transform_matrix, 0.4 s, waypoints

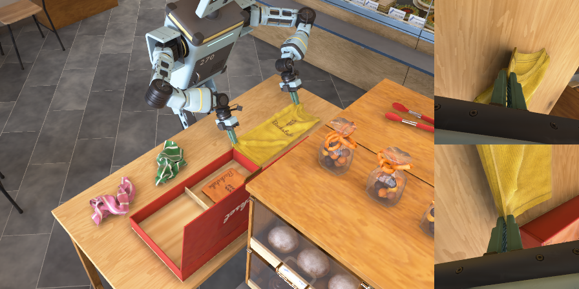R 479 -221 53, 50 -1 -86, 86 0 50, 4. L 495 215 54, 50 -1 -87, 87 0 50, 4. Base. Camera 1512 -1250 1433, -54 48 -69, 68 73 -2
right matrix: 0.004 0.865 0.502 0.479 1.000 -0.001 -0.007 -0.221 -0.006 0.503 -0.865 0.053; gripper: 0.004
left matrix: 0.006 0.868 0.496 0.495 1.000 0.000 -0.013 0.215 -0.012 0.496 -0.868 0.054; gripper: 0.004
base: 0.000 0.000 0.000

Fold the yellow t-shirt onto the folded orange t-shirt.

right matrix: 0.004 0.843 0.538 0.466 1.000 -0.001 -0.007 -0.221 -0.005 0.538 -0.843 0.038; gripper: 0.003
left matrix: 0.007 0.848 0.530 0.483 1.000 0.000 -0.015 0.215 -0.013 0.530 -0.848 0.040; gripper: 0.002
